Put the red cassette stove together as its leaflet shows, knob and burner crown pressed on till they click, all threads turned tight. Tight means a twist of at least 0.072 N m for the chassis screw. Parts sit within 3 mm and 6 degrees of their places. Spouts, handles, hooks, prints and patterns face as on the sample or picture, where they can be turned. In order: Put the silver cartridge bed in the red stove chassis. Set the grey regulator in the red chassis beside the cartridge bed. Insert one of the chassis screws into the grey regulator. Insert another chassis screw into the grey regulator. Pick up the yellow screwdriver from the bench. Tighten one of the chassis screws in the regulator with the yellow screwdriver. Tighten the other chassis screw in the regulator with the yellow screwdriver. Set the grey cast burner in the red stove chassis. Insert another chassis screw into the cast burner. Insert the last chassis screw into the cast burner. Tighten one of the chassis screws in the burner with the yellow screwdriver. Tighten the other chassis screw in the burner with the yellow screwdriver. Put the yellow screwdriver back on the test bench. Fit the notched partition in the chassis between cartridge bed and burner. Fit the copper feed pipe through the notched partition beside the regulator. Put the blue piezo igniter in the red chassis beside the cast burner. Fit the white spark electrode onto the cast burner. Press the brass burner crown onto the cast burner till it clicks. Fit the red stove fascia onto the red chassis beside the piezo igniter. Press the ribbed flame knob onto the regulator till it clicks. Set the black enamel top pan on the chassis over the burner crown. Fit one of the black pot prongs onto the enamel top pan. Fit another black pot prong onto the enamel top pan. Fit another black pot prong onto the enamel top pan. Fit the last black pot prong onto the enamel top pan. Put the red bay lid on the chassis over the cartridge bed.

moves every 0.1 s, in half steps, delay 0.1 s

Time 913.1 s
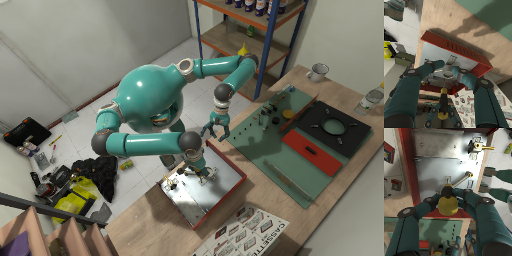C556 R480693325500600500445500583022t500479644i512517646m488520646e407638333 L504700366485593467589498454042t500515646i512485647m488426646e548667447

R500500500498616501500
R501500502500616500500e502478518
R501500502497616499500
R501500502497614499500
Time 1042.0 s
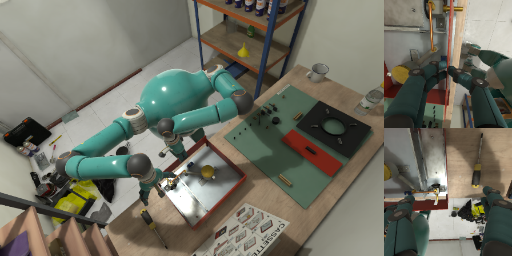C556 R441693308500600500424500435126t500425645i512574647m488574647e371652320 L459712350506600493435510576000t500506644i512494646m488494646e528650372

hold
L499504503497500499500
L499512503
L498524501
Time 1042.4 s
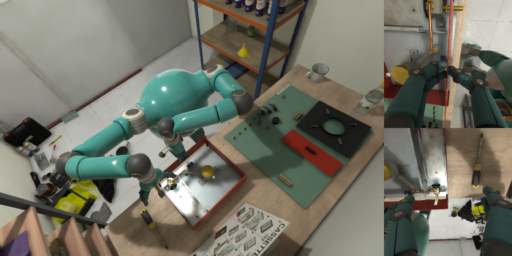C556 R441693308500600500424500435126t500425645i512574647m488574647e371652320 L459713350507599491435511575000t500506644i512494646m488494646e528650372

L500536500
L500538500498500501500
L500532500
L500524500
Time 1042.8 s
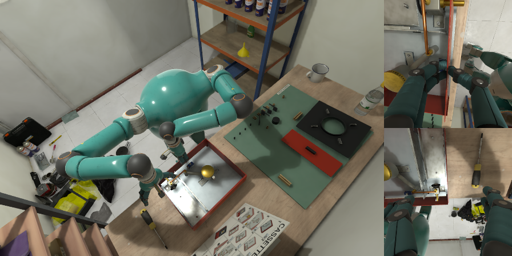C556 R441693308500600500424500435126t500425645i512574647m488574647e371652320 L459721350507599491435511575000t500506644i512494646m488494646e528654371

L500518500
L500512500e496500499
L500510500
hold
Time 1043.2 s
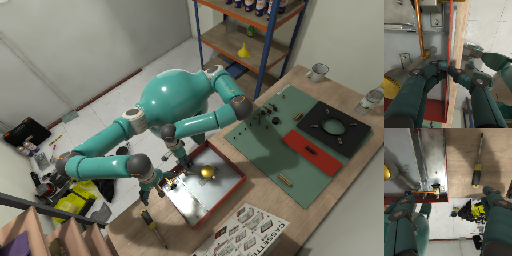C556 R441693308500600500424500435126t500425645i512574647m488574647e371652320 L459724350507599490435512575000t500506644i512494646m488494646e528654370

Li500526484
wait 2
Lt500484492i500514493m500515492
Lt500499500i500501500m500501500
Lt500502500i500499500m500499500
Lt500503500i500498500m500498500
Lt500503499i500497499m500497499
Lt500506500i500494500m500493500
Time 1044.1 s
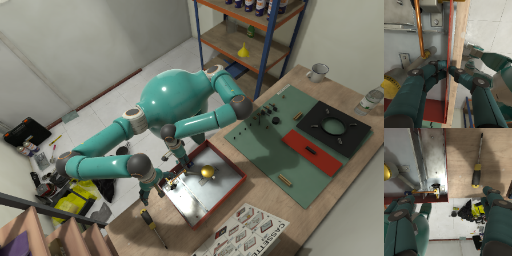C556 R441693308500600500424500435126t500425645i512574647m488574647e371652320 L459724350507599491435511575001t500509645i512491646m488491647e528655370

Lt500506500
Lt500504501i500496501
Lt500502501
hold
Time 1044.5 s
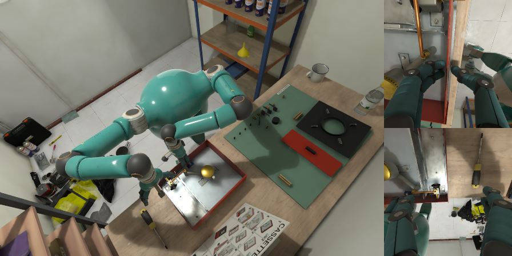C556 R441693308500600500424500435126t500425645i512574647m488574647e371652320 L459725350507599491435511575012t500515645i512486646m488486647e528655370

hold
Li500499500
L500498500
L500490500
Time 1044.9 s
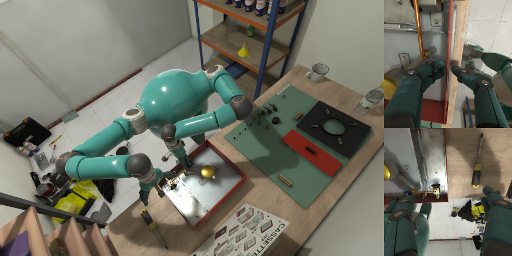C556 R441693308500600500424500435126t500425645i512574647m488574647e371652320 L459724350507599491435511575013t500516645i512486646m488485647e528655370

L500482500
L502476499
L502478499
hold
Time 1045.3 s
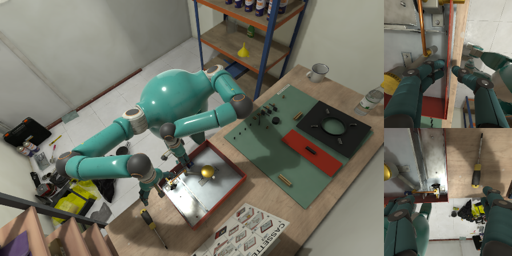C556 R441693308500600500424500435126t500425645i512574647m488574647e371652320 L459720350507599491435512575014t500516645i512485646m488485647e528652371

hold
hold
hold
Rt500505500i500496500m500496500 L503488501t500504500i500496500m500496500
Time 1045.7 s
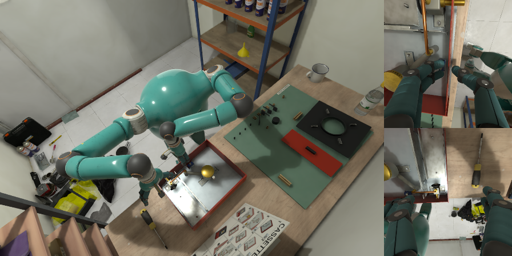C556 R441693308500600500424500435126t500425645i512574647m488574647e371652320 L459720350507599491435512575014t500516645i512485646m488485647e528652371

Rt500512500i500488500m500488500 L511478503502498499500t500513500i500488500m500488500
Rt500512500i500488500m500488500 L534470508503494497500t500519500i500482500m500482500
Rt500510500i500489500m500489500 L557468513503488497500t500515500
Rt500507500i500489500m500489500 L580474520506484498500
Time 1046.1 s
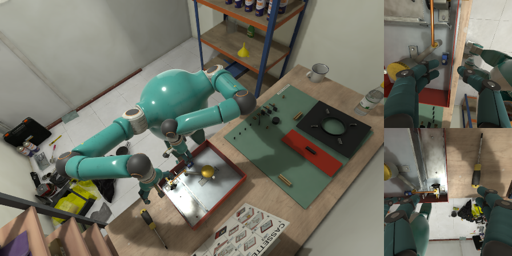C556 R441693308500600500424500435105t500438646i512561647m488561647e371652320 L466714352508599493432511572045t500532646i512470647m488470647e534649374

Rt500506500i500489500m500489500 L598486523508480498500e578490540
Rt500505500i500489500m500489500 L605492527507478496500
Rt500506500i500489500m500489500 L605492531509478495500
Rt500507500i500489500m500489500 L601496532510480497500
